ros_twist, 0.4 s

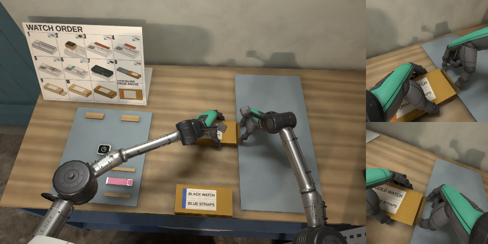R 623 -326 35, -19 34 -92, 97 -8 -23, 34, tips 14 12 124, 15 80 125, 6 43 75, -10 40 66, -21 39 60. L 623 -247 29, -5 -48 -88, -99 10 0, 85, tips 15 8 123, 21 -92 126, 4 -91 126, -12 -90 122, -28 -95 107. Base. Camera 186 -154 907, 47 4 -88, 6 -100 -2

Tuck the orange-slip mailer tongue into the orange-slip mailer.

right_twist: {linear: {x: -0.001, y: 0.001, z: -0.002}, angular: {x: -0.01, y: -0.05, z: -0.05}}
right_gripper: {position: 0.033}
right_thumb: {thumb_x: 0.001, thumb_y: 0.002, thumb_z: 0.001}
right_index: {index_x: 0.000, index_y: 0.000, index_z: 0.000}
right_middle: {middle_x: 0.000, middle_y: 0.000, middle_z: 0.000}
right_ring: {ring_x: 0.000, ring_y: 0.000, ring_z: 0.000}
right_little: {little_x: 0.000, little_y: 0.000, little_z: 0.000}
left_twist: {linear: {x: 0.000, y: 0.000, z: 0.000}, angular: {x: 0.00, y: 0.00, z: 0.00}}
left_gripper: {position: 0.070}
left_thumb: {thumb_x: 0.000, thumb_y: 0.000, thumb_z: 0.000}
left_index: {index_x: 0.000, index_y: 0.000, index_z: 0.000}
left_middle: {middle_x: 0.000, middle_y: 0.000, middle_z: 0.000}
left_ring: {ring_x: 0.000, ring_y: 0.000, ring_z: 0.000}
left_little: {little_x: 0.000, little_y: 0.000, little_z: 0.000}
cmd_vel: {linear: {x: 0.000, y: 0.000}, angular: {z: 0.000}}
